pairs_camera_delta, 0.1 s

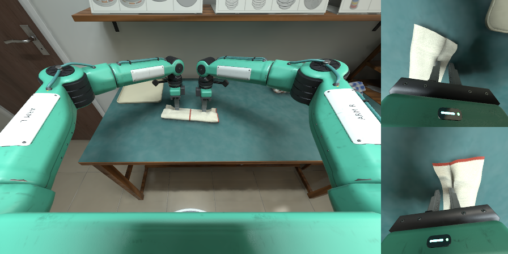R 71 -100 716, 0 76 65, 2 65 -76, 23. L -71 -110 725, 1 75 66, -3 -66 75, 22. Base. Head 0 50. Camera 1284, 0 -64 -77

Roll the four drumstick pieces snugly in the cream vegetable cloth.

R: position x=+0 y=+2 z=-1 rotation rx=+0.4 ry=+0.0 rz=+0.0 grip=+2 | L: position x=+0 y=+3 z=-1 rotation rx=+0.5 ry=+0.0 rz=+0.0 grip=+2 | base forward=+0 left=+0 turn_left=+0.0 | head pan=+0.0 tilt=-0.1
